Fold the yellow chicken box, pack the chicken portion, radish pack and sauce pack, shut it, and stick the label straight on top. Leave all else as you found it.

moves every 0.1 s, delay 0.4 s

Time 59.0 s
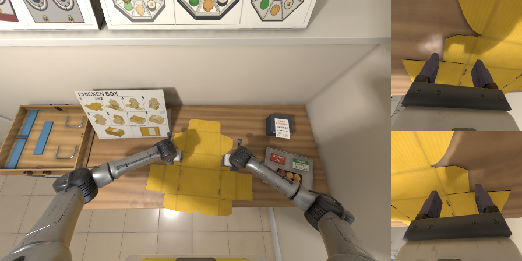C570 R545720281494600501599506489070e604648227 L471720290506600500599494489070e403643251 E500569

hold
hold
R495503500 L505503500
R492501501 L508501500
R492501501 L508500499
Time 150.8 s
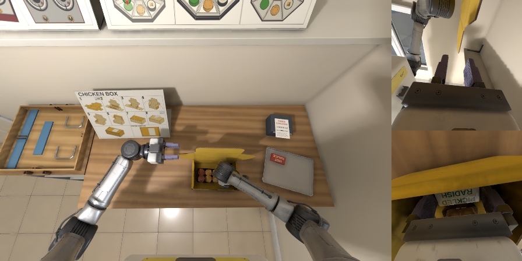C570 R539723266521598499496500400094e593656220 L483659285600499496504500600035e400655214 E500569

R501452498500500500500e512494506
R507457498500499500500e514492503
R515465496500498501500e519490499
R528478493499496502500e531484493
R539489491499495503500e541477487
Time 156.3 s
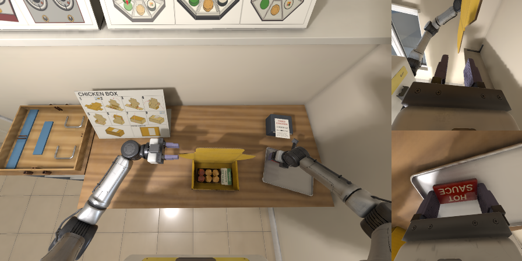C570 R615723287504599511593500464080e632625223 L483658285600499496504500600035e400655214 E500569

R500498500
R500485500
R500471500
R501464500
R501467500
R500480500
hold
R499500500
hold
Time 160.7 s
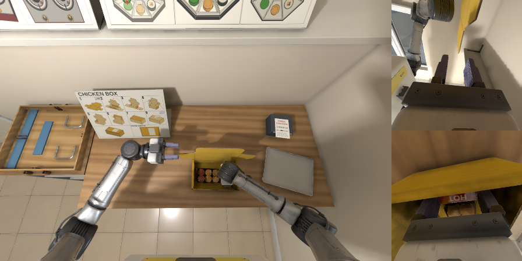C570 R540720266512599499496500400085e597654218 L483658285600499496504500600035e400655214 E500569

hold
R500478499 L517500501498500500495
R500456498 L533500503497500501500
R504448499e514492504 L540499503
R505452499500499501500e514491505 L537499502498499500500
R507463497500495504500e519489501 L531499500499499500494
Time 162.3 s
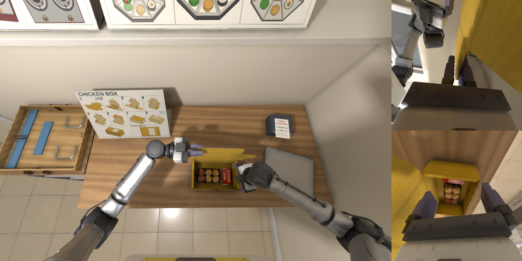C570 R554690261483598504532510406094e625635212 L507658286600500497503504600007e414659220 E500569

R518494499501486513500
R518495499500487513500 L500500500500500500497
R519495501501487513500
R519494502501487513500
R518494502501487513500 L500500499501500500504
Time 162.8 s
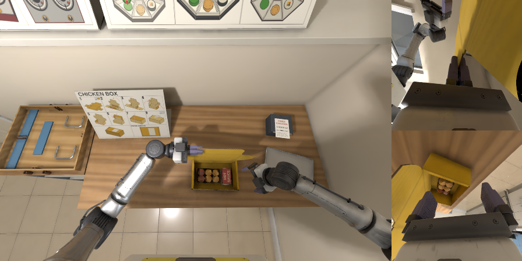C570 R564687260463593501551521417094e639617209 L507658286600500497503503600002e414659220 E500569

R518494503501486513500 L500501495507500500500
R518494503501486513500 L500501490514500500500
R518494503501487514500 L500501488518500499500
R517494502501487514500 L500502488518500499500
R516495504501486513500 L500502488518500500500
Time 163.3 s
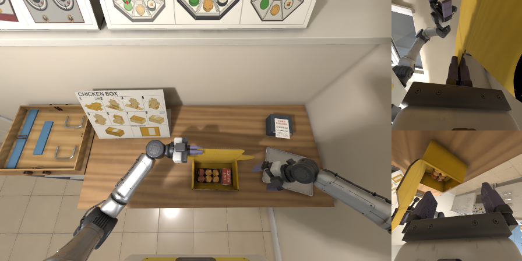C570 R575683261441580489564538433094e644606209 L507658284600500497503496600002e414659220 E500569

R513495505501486513500 L500502488519500500500
R510495507501487513500 L500503488519500500500
R508495509500488513500 L500503489519500500500
R505494515496495512500 L500504489519500500500
R501493521491503511500 L500504489519500500500
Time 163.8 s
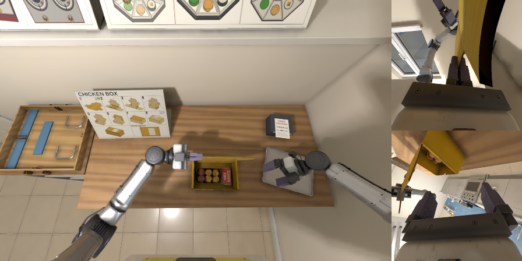C570 R583680263427563474566556451094e643608210 L507659278600500497503463593002e414660213 E500569

R495494526488507510500 L500505489519499500500
R489495530487509509500 L499505489520499500500
R485495532487509509500 L499506489519500500500
R484495533487509509500 L500506490519500500500
R483494534486509510500 L500507490519500500500
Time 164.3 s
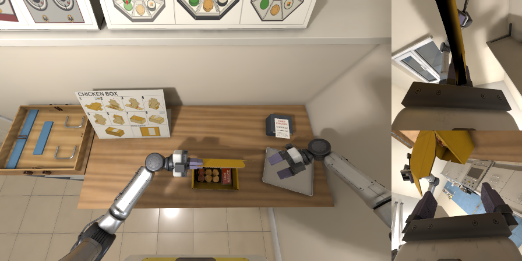C570 R585677272417545468555563446094e637618217 L507661272600500497503437578002e414660207 E500569

R484495531487508509500 L500507491519500500500
R490497519493505505500 L500507491519500500500
R497499507498502502500 L500507492519500500500
L501507494519500500500
L501507497519500500500
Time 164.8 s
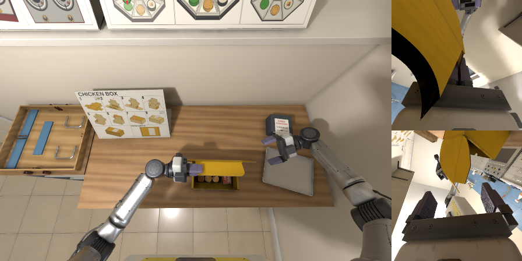C570 R577674290406521474533555423094e626629229 L507665267600500497502414552002e415661200 E500569

L500507498519500500500
L500508498518500500500
L500508499518500500500
L500507500519500500500
L500507500519500500500
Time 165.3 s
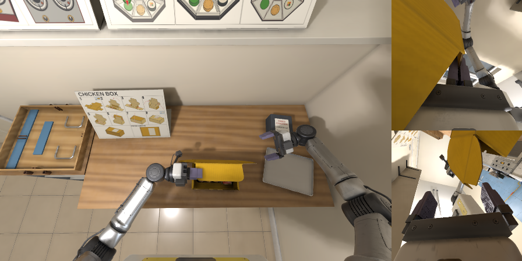C570 R576674292405519475531554422094e625630230 L507669264600500497501401516002e416661197 E500569

L500507500519500500500
L500507500519500500500
L500507501517500500500
L500505501511500500500
hold
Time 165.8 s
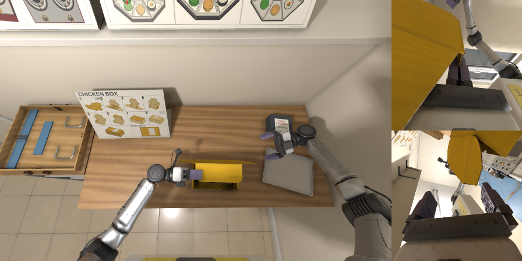C570 R576674292405519475531554422094e625630230 L507672264600500497500401485002e418661196 E500569

hold
R483500500e499501501 L500497501492500500490e502501499
R470500500 L500495503485500500500
R476500500 L500493504482500500500
L500491505482500500524
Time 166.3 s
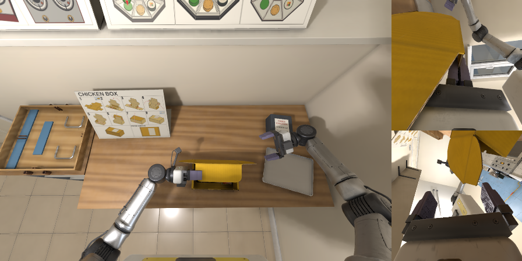C570 R576674292405519475531554422094e625630230 L507674264600500497499405469002e420661196 E500569

L500491506482500500500
L500491506482500500500
L500491506482500501500
L500492507482500501500
L500492508482500500500
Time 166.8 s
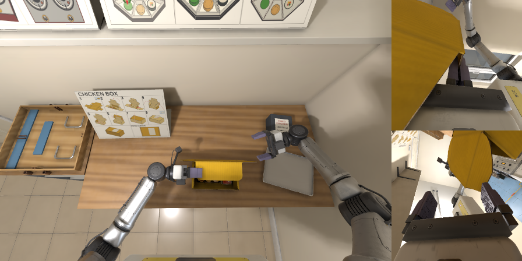C570 R567674292405519475531554422094e624631230 L507670267600500497500400505007e419661198 E500569

L500492509482500500500
L500493509482500500500
L498493509482500500500
L485495508486500500500
L470497507490500501540
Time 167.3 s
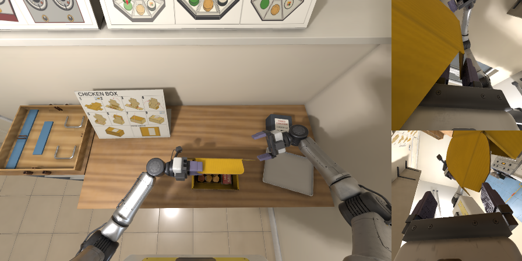C570 R567674292405519475531554422094e624631230 L507665271600500497502408538026e417661203 E500569

L461502507492501502540
L458507507492502503540
L456512508492504504540
L455515508492505505540
L455516508491505506540
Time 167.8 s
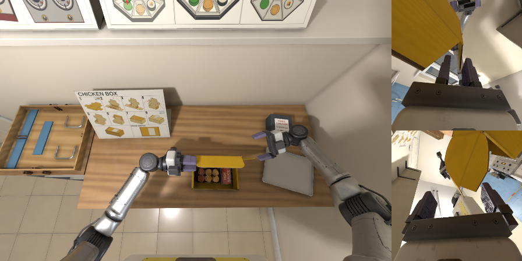C570 R567674292405519475531554422094e624631230 L496664275600502496503418557026e409659206 E500569

L457516510491506507540
L471513517491507507540
L488508527490508508532
L505504534489509508500
L516502535489510508500
